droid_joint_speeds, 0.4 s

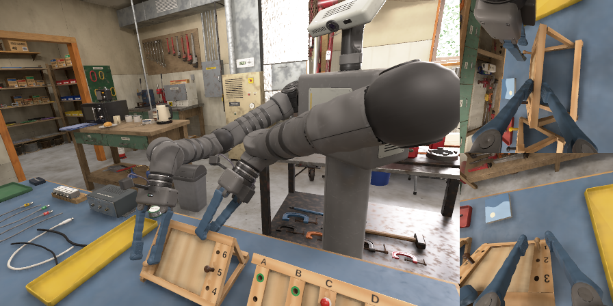R joints 66 8 -60 67 -145 79 -16, 710 74 78, 38 44 -82, 68 -73 -7, 40. L joints 101 31 -115 122 -164 91 14, 565 104 111, 68 3 -73, -65 -45 -62, 15. Camera 668 593 464, -33 -89 -30, -92 37 -8

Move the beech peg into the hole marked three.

[0.04, 0.02, -0.12, -0.02, 0.11, -0.10, 0.07, 0.68, 0.00, 0.00, 0.00, 0.00, 0.00, 0.00, 0.00, 1.00]
